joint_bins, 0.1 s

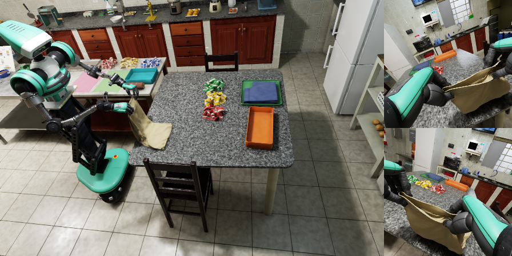R joints 16 18 -29 99 16 -45 36, 545 -35 1017, 25 43 -87, 95 5 30, 1, tips 13 40 124, 21 54 127, 4 57 125, -12 52 120, -28 51 110. L joints 17 30 -32 105 15 -46 45, 541 95 1028, 29 -34 -89, -95 1 -31, 0, tips 16 -37 125, 22 -51 126, 4 -49 125, -13 -46 122, -27 -49 110. Torso joints 439. Base. Camera 1349 -1368 2109, -19 71 -68, 98 15 -13

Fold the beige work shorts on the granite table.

129 128 128 127 129 128 128 0 128 128 128 128 128 128 128 128 128 128 128 128 128 128 128 129 127 128 127 128 128 128 0 128 128 128 128 128 128 128 128 128 128 128 128 128 128 128 128 128 128 128
